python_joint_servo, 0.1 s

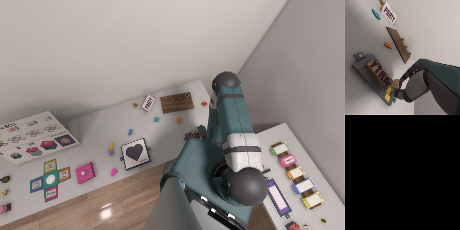R joints -31 84 137 -88 -25, 297 143 59, 30 -11 -95, 63 77 11, 13, tips 15 27 124, 15 65 125, 7 45 63. Torso joints 859. Base. Head 31 69. Camera -12 202 984, 31 18 -93, 51 -86 0
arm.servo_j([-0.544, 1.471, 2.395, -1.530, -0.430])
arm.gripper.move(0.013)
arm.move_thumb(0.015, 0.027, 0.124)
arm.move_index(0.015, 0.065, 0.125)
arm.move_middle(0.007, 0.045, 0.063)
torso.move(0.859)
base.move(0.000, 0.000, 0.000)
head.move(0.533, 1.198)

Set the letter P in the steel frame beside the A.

arm.servo_j([-0.545, 1.479, 2.386, -1.529, -0.430])
arm.gripper.move(0.000)
arm.move_thumb(0.016, 0.036, 0.122)
arm.move_index(0.016, 0.057, 0.123)
arm.move_middle(0.007, 0.044, 0.063)
